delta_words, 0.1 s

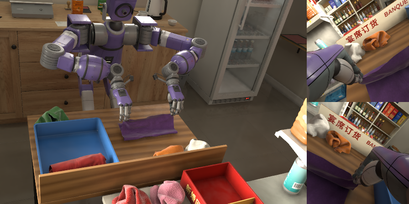R 7 843 1210, 15 96 -22, 37 -26 -89, 0, tips 13 42 125, 20 50 126, 4 51 126, -12 47 122. L 229 843 1306, 5 96 -26, -37 26 89, 0, tips 12 -41 125, 19 -48 125, 4 -47 125, -12 -47 122. Base. Camera 927, 8 52 85, 99 -16 0

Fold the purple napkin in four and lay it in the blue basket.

R left 6 down 16 away 15 tipnear 2 tipright 1t504520492i499488495m501495498r500501500 L left 7 down 16 away 16 tipnear 2 tipright 1t505479492i501510496m501503497r500500500 B500500500
